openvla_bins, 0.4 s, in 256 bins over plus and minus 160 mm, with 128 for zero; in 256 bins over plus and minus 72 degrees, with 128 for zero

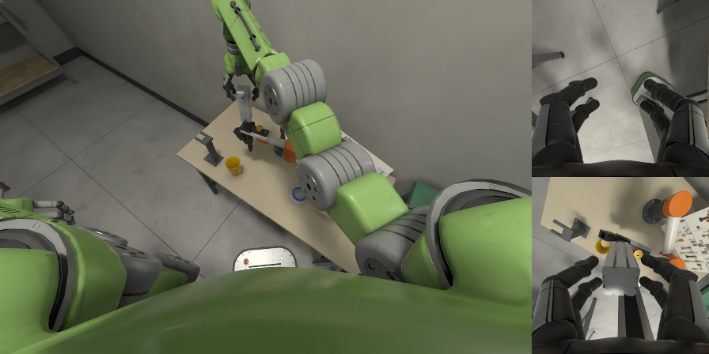R -81 -306 653, 0 45 89, 100 1 -1, 59, tips 19 -38 146, 18 37 147, -18 37 147, -18 -37 147. L -632 141 528, 0 45 89, 85 -46 24, 65, tips 18 40 146, 18 -40 146, -18 -40 146, -18 40 146. Base. Camera 1655, 0 -45 -89

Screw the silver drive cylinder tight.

128 130 129 128 93 61 121 128 128 128 128 128 128 128 128 128 128 128 128 128 128 128 128 128 128 132 128 128 128 128 128 128 128 128 128 128 128 128 128 128 128
